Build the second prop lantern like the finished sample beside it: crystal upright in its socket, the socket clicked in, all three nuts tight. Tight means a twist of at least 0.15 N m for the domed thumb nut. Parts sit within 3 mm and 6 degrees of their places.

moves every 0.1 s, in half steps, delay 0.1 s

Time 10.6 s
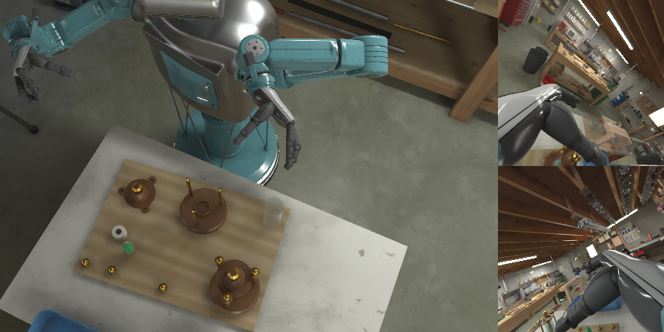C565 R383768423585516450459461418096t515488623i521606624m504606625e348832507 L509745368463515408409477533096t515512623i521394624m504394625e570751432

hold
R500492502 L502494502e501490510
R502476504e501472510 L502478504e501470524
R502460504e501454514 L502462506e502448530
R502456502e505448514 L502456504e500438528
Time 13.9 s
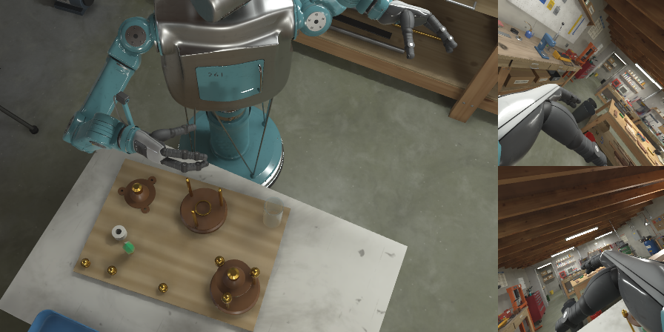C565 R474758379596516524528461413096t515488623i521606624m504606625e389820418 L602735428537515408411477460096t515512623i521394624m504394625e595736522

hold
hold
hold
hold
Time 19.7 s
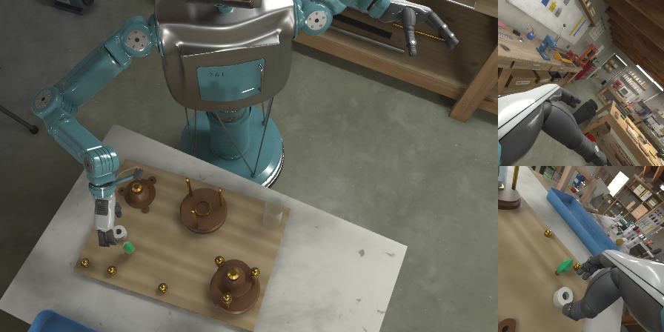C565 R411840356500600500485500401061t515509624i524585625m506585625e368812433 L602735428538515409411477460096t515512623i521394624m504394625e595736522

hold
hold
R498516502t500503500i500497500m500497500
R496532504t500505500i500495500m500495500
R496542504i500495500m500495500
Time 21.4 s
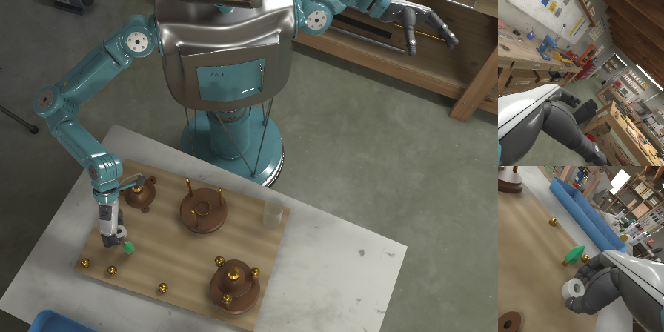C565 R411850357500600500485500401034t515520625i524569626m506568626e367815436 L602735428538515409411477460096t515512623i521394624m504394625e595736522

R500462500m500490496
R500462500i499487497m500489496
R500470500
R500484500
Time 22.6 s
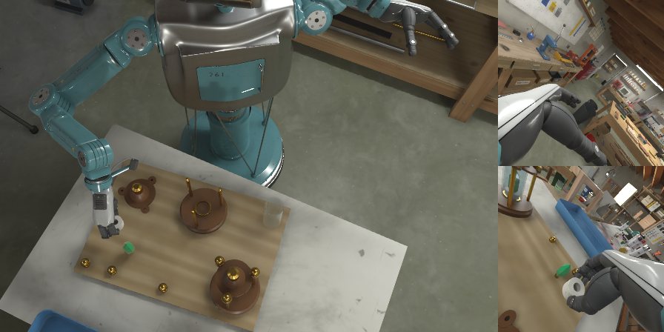C565 R414827358500600500504500400030t515523624i525568625m506567625e367808432 L602735428538515409411477460096t515512623i521394624m504394625e595736522

R550416515500464498500
R558422516500464500500
R566430519502464500500t504525493i497486496
R573436520502464498500
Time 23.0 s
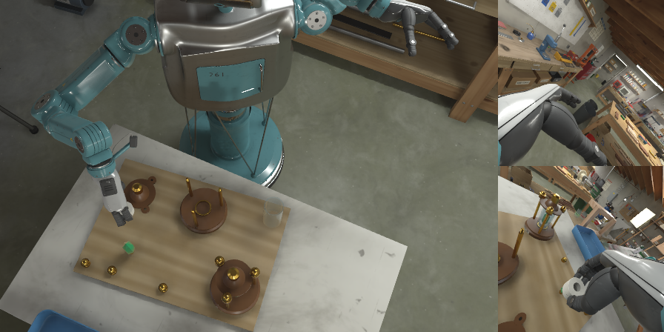C565 R426810361501600500530500405029t515523624i525569626m506567625e373804423 L602735428538515409411477460096t515512623i521394624m504394625e595736522

R577444522500464498500
R583454525500464498500
R589468526500464500500
R591486526502464500500
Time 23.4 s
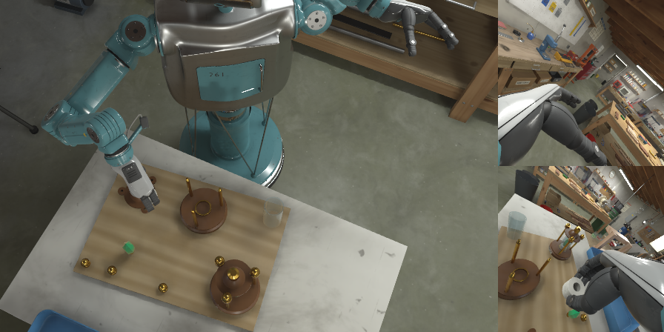C565 R441801366502600500552499414030t516523624i524569626m506566625e381801416 L602735428538515409411477460096t515512623i521394624m504394625e595736522

R591506526502464498500t502527492i498485496m499489496
R583532523500464498500
R573554520500464498500t503528491i498484495m500488495
R556574518502464498500
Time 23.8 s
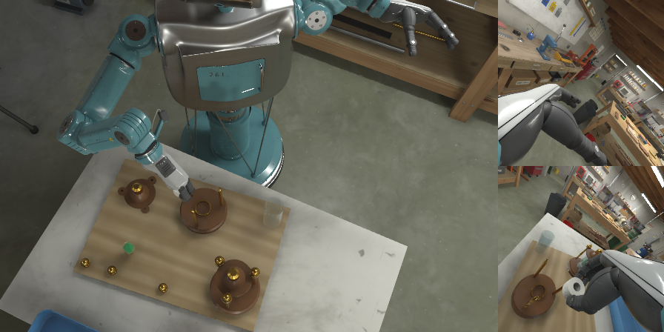C565 R462806372502600501575499434029t516523624i524569626m506566625e393805409 L602735428538515409411477460096t515512623i521394624m504394625e595736522

R542586513502464498500t503529491
R527594509500464498500
R517594504500466498500
R508590501500470500500
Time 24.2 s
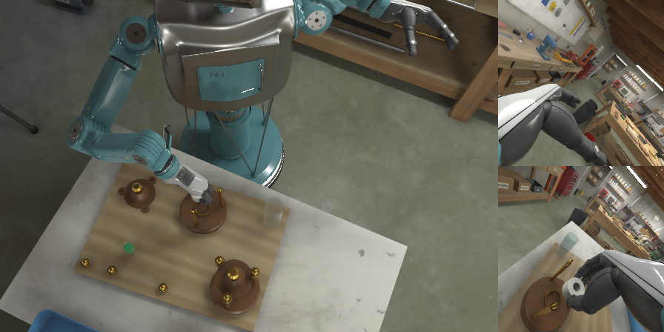C565 R468825374502600502590499456029t516523624i524568625m506566625e393816413 L602735428538515409411477460096t515512623i521394624m504394625e595736522

R504582500500476500500t503531489i498483495m499487495
R502570500t503532489
R500554502500496500500
R500528500
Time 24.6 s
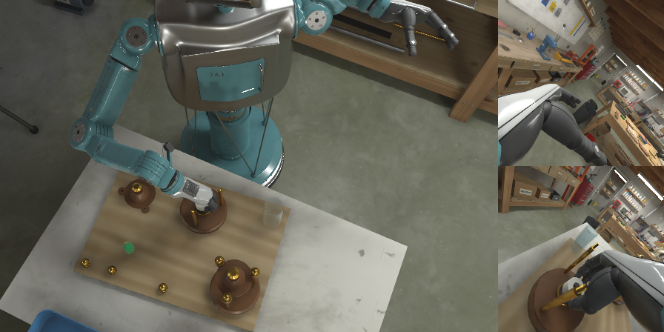C565 R469839374502600502594499466029t516523624i525568625m506566625e393821416 L602735428538515409411477460096t515512623i521394624m504394625e595736522

R500508500
R500500500
hold
hold
R502500498502500500500
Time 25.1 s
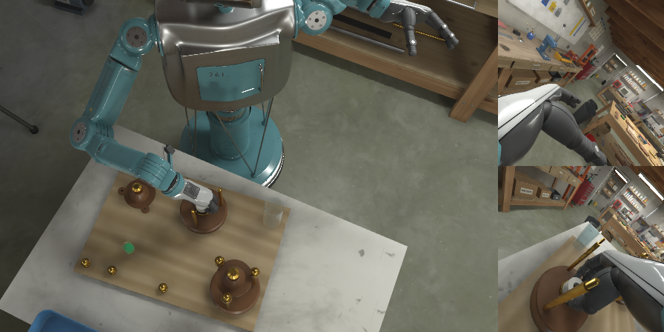C565 R469842374502600502594499466029t516523624i525568625m506566625e392823417 L602735428538515409411477460096t515512623i521394624m504394625e595736522

R501502494502500498500i497482494
hold
hold
hold
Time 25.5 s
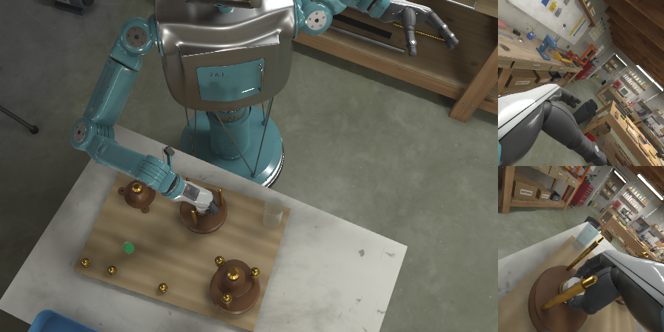C565 R469842373503600503594499466029t516523624i525568625m506566625e393823417 L602735428538515409411477460096t515512623i521394624m504394625e595736522

hold
R500500500500500502500
R500504500
R502508500
R502512500
R500514500
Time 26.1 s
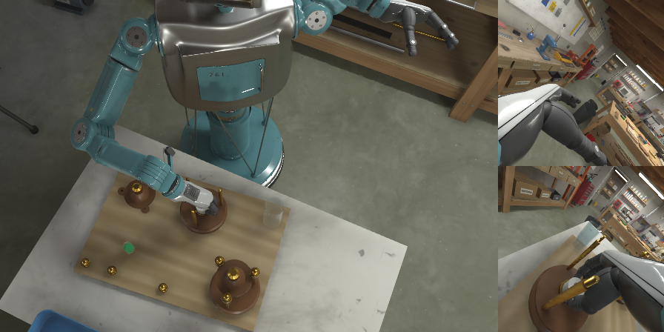C565 R469843373502600503594499466029t516523624i525568625m506566625e393823417 L602735428538515409411477460096t515512623i521394624m504394625e595736522

R500516500
R498516500
R498522500
R498526500
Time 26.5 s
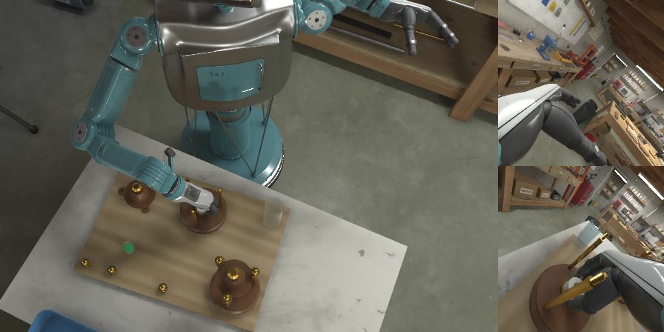C565 R469845373502600503594499466029t516523624i524568625m506566625e393824418 L602735429538515409411477460096t515512623i521394624m504394625e595736522

R498526500
R500524500502500502500t503532489i497484496m500487495
hold
hold
R498514500
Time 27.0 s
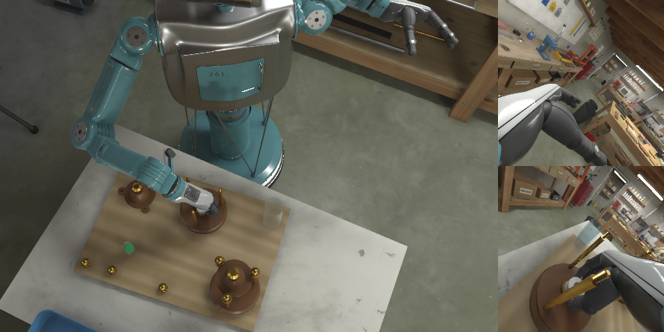C565 R470845373503600503594498466029t516523624i524568625m506565624e393824418 L602735429538515409411477460096t515512623i521394624m504394625e595736522

R498506500
R500500500
R500494500
hold
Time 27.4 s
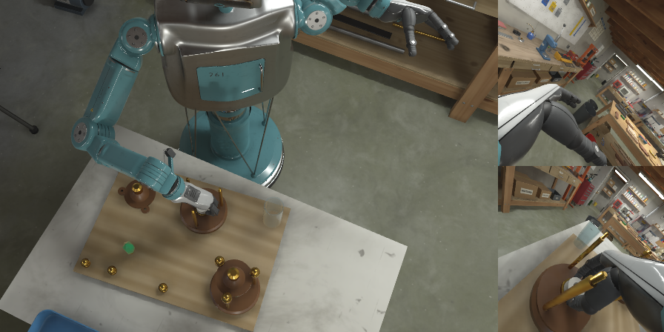C565 R469845373502600503594499466029t516523624i524568626m506566625e393824418 L602735428538515409411477460096t515512623i521394624m504394625e595736522

R500496500
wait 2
R500498500t501517496i499491498m500493497
R500500500t501500500i500499500m500499500
Rt500499500i500501500m500501500
Rt500499500i500502500m500502500
Rt500499500i500502500m500502500
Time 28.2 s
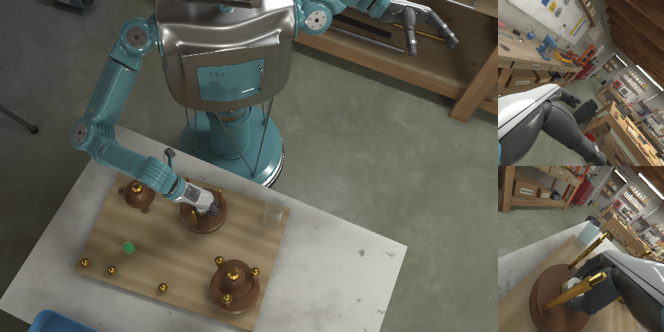C565 R469844373502600503594499466034t516520625i524570626m506568625e393824418 L602735428538515409411477460096t515512623i521394624m504394625e595736522

Rt500498500i500503500m500502500
Rt500494500i500506500m500508500
Rt500496500m500507500
Rt500498500i500503499
Rt500502500i500499499m500501500
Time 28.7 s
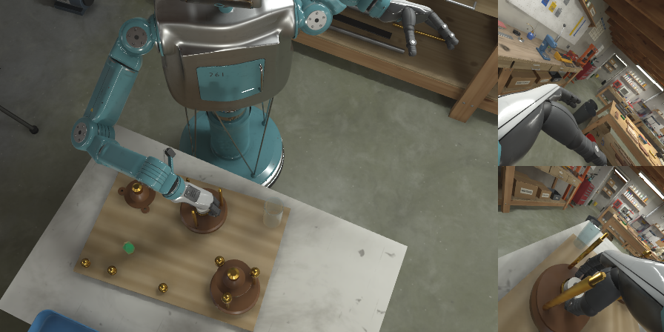C565 R469844373502600503594499466045t516516625i524576626m506576625e393824418 L602735428538515409411477460096t515512623i521394624m504394625e595736522

R500484500t500499500i500501500m500502500
R500460500
R500432500
R500412500
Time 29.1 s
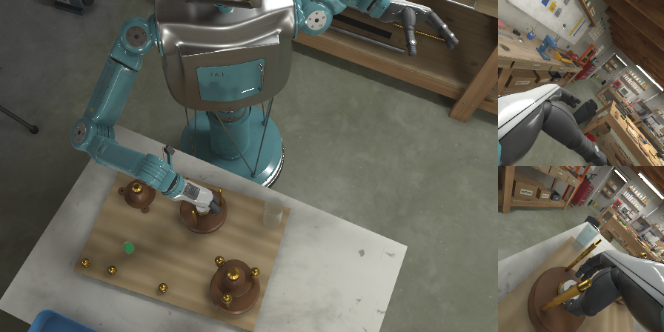C565 R469839373502600503594499466046t515516625i524577626m506577625e393822417 L602735428538515409411477460096t515512623i521394624m504394625e595736522

R498404498500504500500
R494406497500512500500
R474420487500520500500
R451442473500528500500
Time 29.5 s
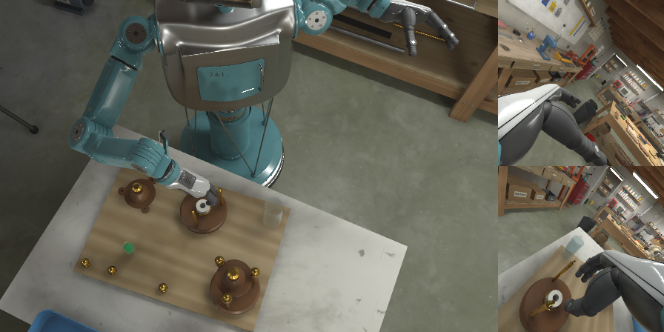C565 R467817372502600503591499458047t515515625i524577626m506578625e395811410 L602735428538515409411477460096t515512623i521394624m504394625e595736522

R431466461500534502500
R424486454498534502500
R420502453498534502500
R420512455498536500500e456492525
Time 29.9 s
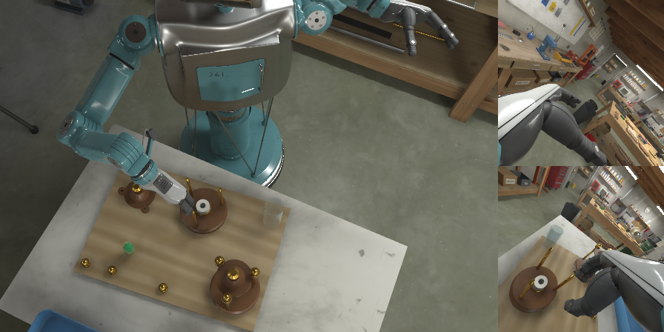C565 R452813363502600502578500437047t515515625i524577626m506578625e387807413 L602735428538515409411477460096t515512623i521394624m504394625e595736522

R420520455498536502500
R422526454500536502500
R425532456500534502500
R427536456498534502500
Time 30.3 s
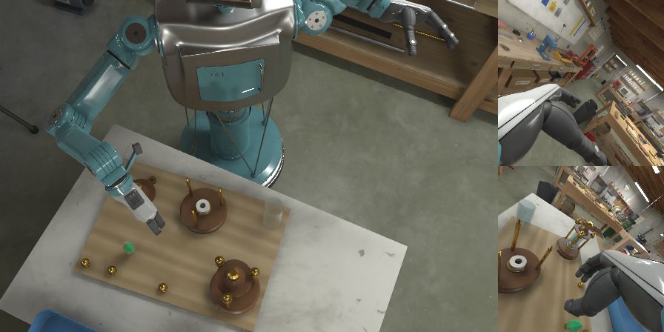C565 R435818353501600501559500419047t515515625i524577626m506578625e380807418 L602735428538515409411477460096t515512623i521394624m504394625e595736522

R429542458498534502500
R436550463498534502500
R451552471498530502500
R470546483498522502500
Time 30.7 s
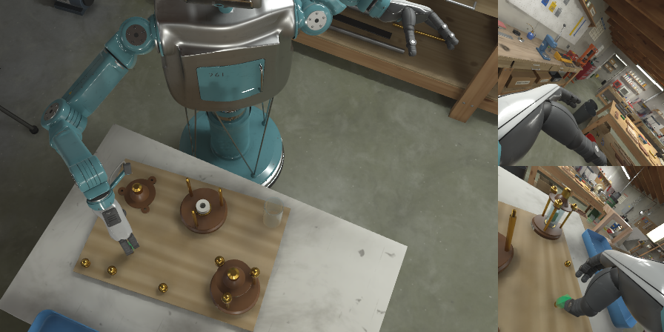C565 R422828345501600500537500407047t515515625i524577626m506578625e376810422 L602735428538515409411477460096t515512623i521394624m504394625e595736522

R487530491498514502500
R496512498
R500502500500502500500
hold
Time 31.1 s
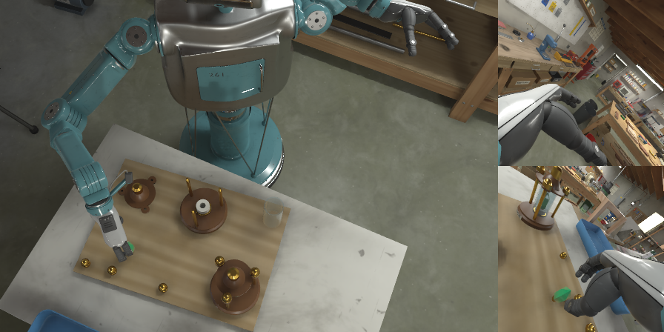C565 R420832344500600500532500405047t515515625i524577626m506578625e376811423 L602735428538515409411477460096t515512623i521394624m504394625e595736522

Rt500501500i500498500m500499500
R500512500t500506500i500494500m500495500
R500530500i500494500
R500542500t500505500i500493500m500495500
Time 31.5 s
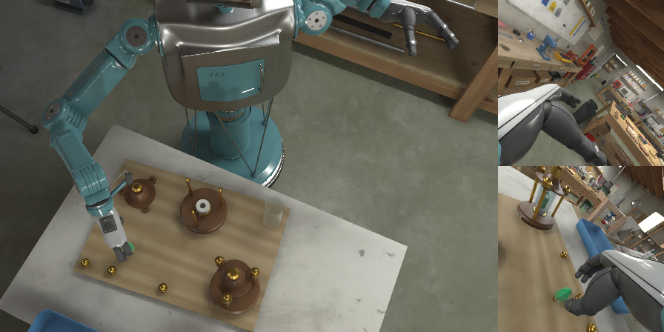C565 R420835344500600500531500405039t516519625i524573626m506574625e376812424 L602735428538515409411477460096t515512623i521394624m504394625e595736522

R500546500t500505500i500493500m500495500
R500538500t500504500i500493500m500495500
R500528500t499505500i500493500m500495500
R500518500t499505500i500493500m500495500
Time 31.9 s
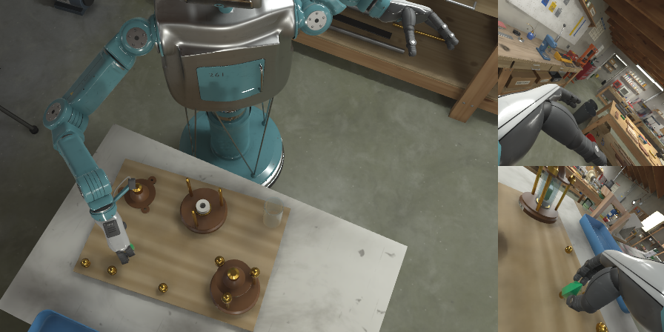C565 R420843344500600500531500405027t515524625i524564626m506568625e375815426 L602735428538515409411477460096t515512623i521394624m504394625e595736522

Rt500505500i499493500m500495500
Rt500501500i499498500m500495500
Ri499499499m500495500
Rm500495500
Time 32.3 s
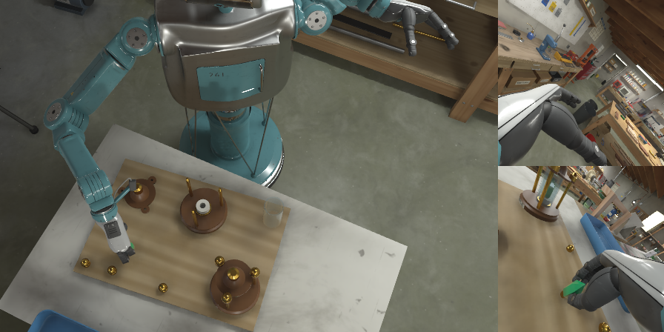C565 R420844344500600500531500405021t515526625i524562626m506562626e375816426 L602735428538515409411477460096t515512623i521394624m504394625e595736522

Rm500495500
R500496500m500494500
R500488500t501507499i500497499m500499499
R500476500t501514497i499494499m500497498
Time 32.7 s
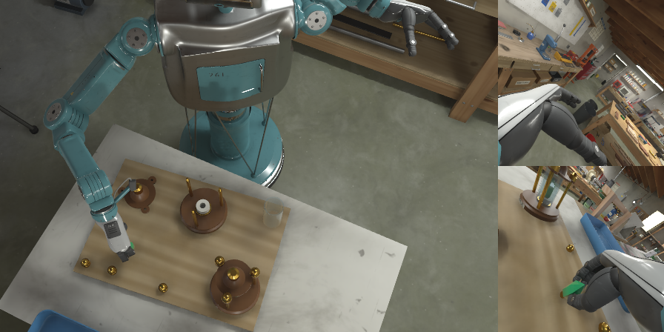C565 R420843344500600500531500405019t515525625i524561626m506558626e375815426 L602735428538515409411477460096t515512623i521394624m504394625e595736522

R500464500t501518496i499492498m500496497
R500462500t501515496m500495497
R500466500t502515496i498489497m500493497
R500478500
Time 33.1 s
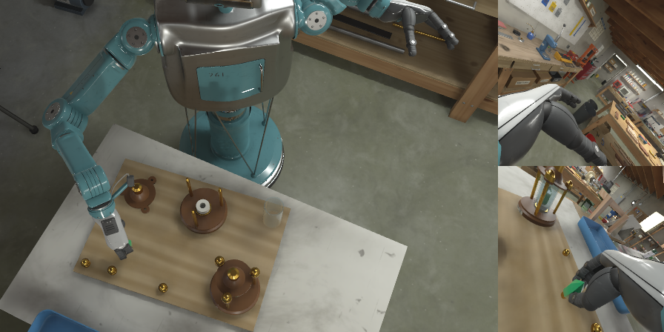C565 R420836344500600500531500405016t514529625i524561626m506558625e376813424 L602735428538515409411477460096t515512623i521394624m504394625e595736522

Rt502515496i498489496
R500498500
Rt503516495m499493497
Rt503517495
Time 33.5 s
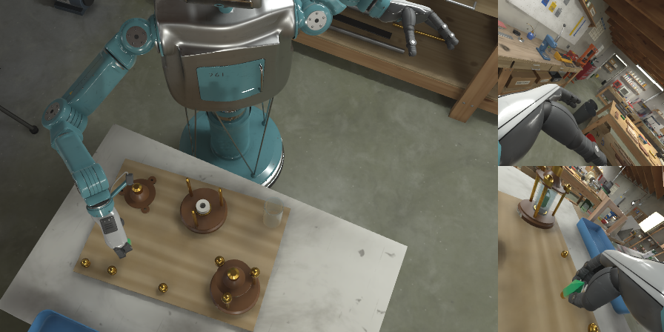C565 R420834344500600500531500405016t514528625i524561626m507558625e376812424 L602735428538515409411477460096t515512623i521394624m504394625e595736522

R509486505500494500500
R519464510500486498500
R539446522500476498500
R558440534500470498500
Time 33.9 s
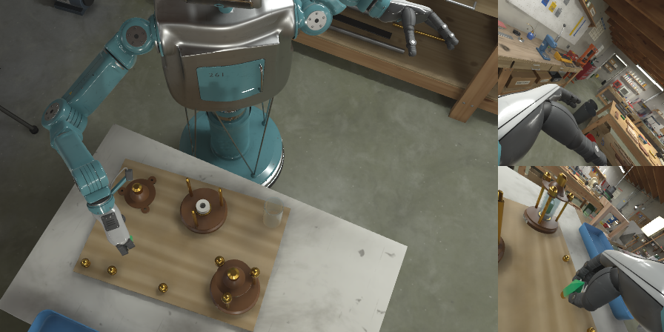C565 R424828347501600500540499409015t514529625i524561626m506557625e377810422 L602735428538515409411477460096t515512623i521394624m504394625e595736522

R575444544502466498500
R582450549502464498500
R586458551502464498500
R588466551502466498500
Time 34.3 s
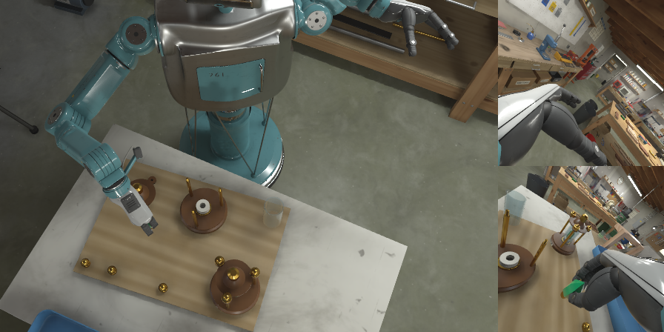C565 R439818355502600500560499420015t514529625i524561626m506557625e380809418 L602735428538515409411477460096t515512623i521394624m504394625e595736522

R590474550502466498500
R590482552502464498500
R588500553502466498500
R584518549502468496500
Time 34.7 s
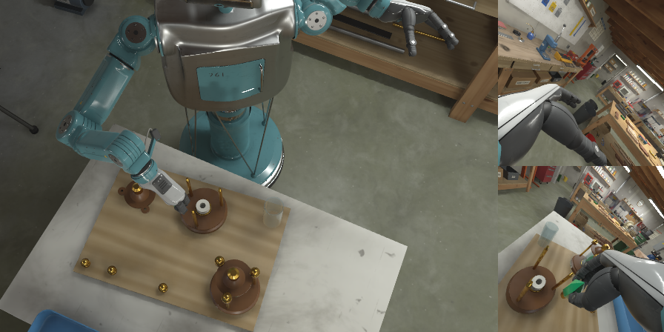C565 R458813367503600502578499438015t514529625i524561626m506557625e388808412 L602735428538515409411477460096t515512623i521394624m504394625e595736522

R562544535502472498500
R536566520502476498500
R515570508502484498500
R504562504
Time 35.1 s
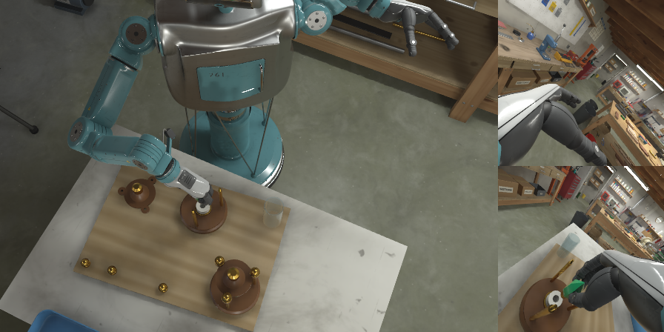C565 R469824373503600503589498454015t514529625i524561626m506557625e394814411 L602735428538515409411477460096t515512623i521394624m504394625e595736522

R500540500
R498516500
hold
R500500500
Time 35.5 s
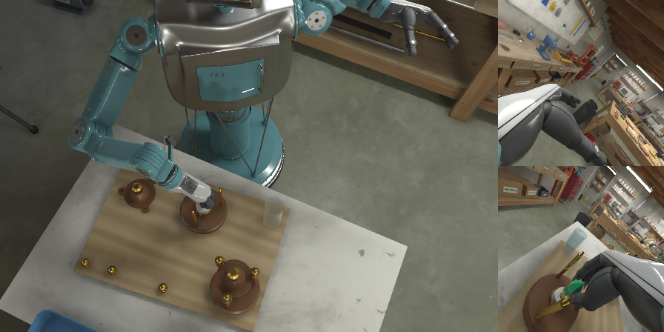C565 R469831373504600504589498455015t514529625i524561626m506557625e393818414 L602735428538515409411477460096t515512623i521394624m504394625e595736522

Rt503517495i498488496
R500500496506500499500
R499502492514500496500
R499502492514500496500
R500502496
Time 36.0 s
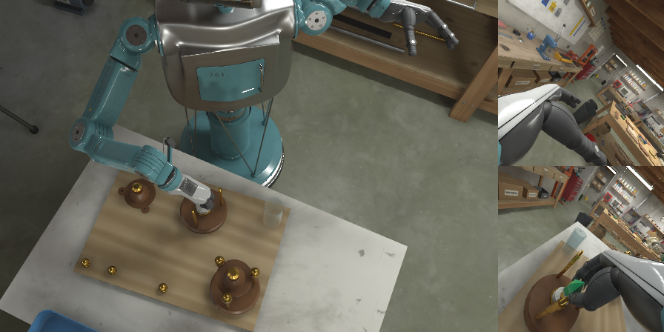C565 R469831373505599510589500455015t514529625i525561626m506557625e394818413 L602735428538515409411477460096t515512623i521394624m504394625e595736522

R498502498
R498502498
hold
R500502496
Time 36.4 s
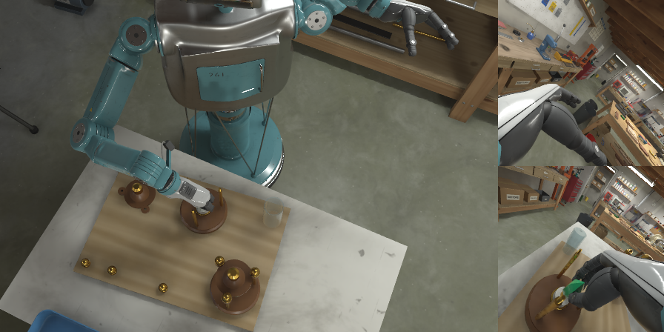C565 R469831372506599511589500455015t514529625i525561626m506557625e394818413 L602735428538515409411477460096t515512623i521394624m504394625e595736522

R500504500498500502500
R503504506492500503500
R503504508488500503500
R503504508488500503500
